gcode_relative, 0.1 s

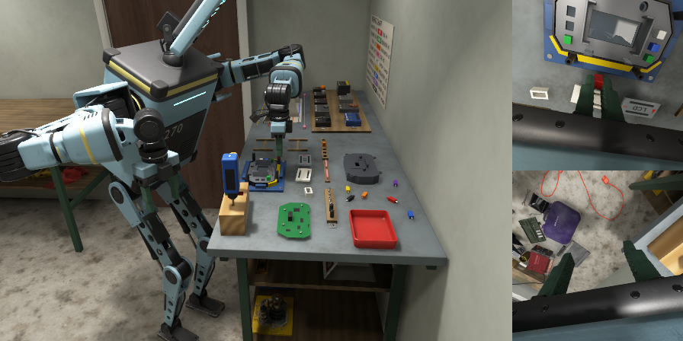R 352 -376 144, 1 0 -100, 17 99 0, 70. L 442 110 104, -1 0 -100, -40 92 0, 11. Base. Camera 1018 -986 650, -47 76 -44, 86 51 -4

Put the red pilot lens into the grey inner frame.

T2 G91 G1 X-7.3 Y-19.6 Z-4.3 A0.0 B0.0 C0.0 S0.0
